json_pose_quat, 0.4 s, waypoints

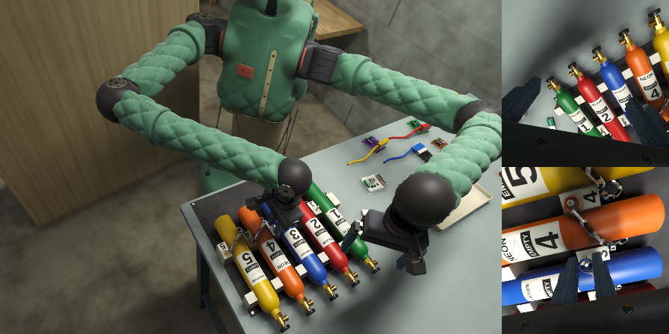R 735 217 75, 0 -1 -100, -70 -71 1, 19. L 826 426 222, 0 0 -100, 0 -100 0, 110. Camera 1208 184 832, -65 -8 -76, -26 96 12
{"right": {"position": [0.735, 0.217, 0.075], "rotation": [0.003, 0.926, -0.378, 0.000], "gripper": 0.019}, "left": {"position": [0.826, 0.426, 0.222], "rotation": [0.000, -1.000, 0.000, 0.001], "gripper": 0.110}}

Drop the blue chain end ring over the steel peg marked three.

{"right": {"position": [0.734, 0.217, 0.056], "rotation": [0.000, 0.926, -0.378, -0.001], "gripper": 0.034}, "left": {"rotation": [0.001, -1.000, 0.000, 0.000]}}
